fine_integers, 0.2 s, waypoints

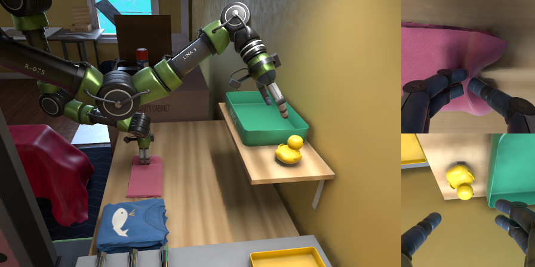R 817 -211 471, 50 0 -86, 0 100 0, 70, tips 0 -44 145, 12 43 147, -12 43 147. L 424 179 34, 0 3 -100, 5 100 3, 1, tips 0 8 141, 12 -9 144, -12 -10 144. Base. Camera 525 -839 776, 12 85 -51, 99 -12 2
81663,-21091,47106,-1,26156,7,7044,0,-4444,14548,1151,4304,14666,-1152,4316,14658,42388,17873,3390,737,31396,505,109,0,843,14146,1151,-906,14385,-1152,-1047,14417,0,0,0

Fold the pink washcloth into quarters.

81642,-21081,47097,-1,26156,7,7042,0,-4397,14540,1152,4306,14744,-1151,4322,14735,42385,16765,5201,732,31336,511,0,0,-1318,12912,1151,767,13630,-1151,862,13509,1,5,2
